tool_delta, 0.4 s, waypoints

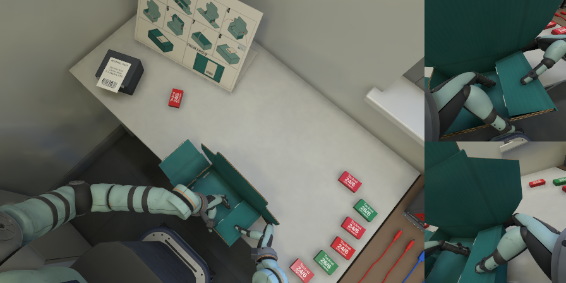R 115 1001 62, -63 50 60, 77 26 59, 78, tips 11 -7 103, 17 84 106, 4 85 106. L 28 1018 64, 23 80 -56, -52 -39 -76, 81, tips 11 9 103, 18 -87 105, 3 -96 105. Base. Camera 1058, 1 96 29, 100 -1 0

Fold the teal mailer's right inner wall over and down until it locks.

R502499502500499498485t498502499i502491501m499503500 L496497508496500498500t504497501i500499499m493501501
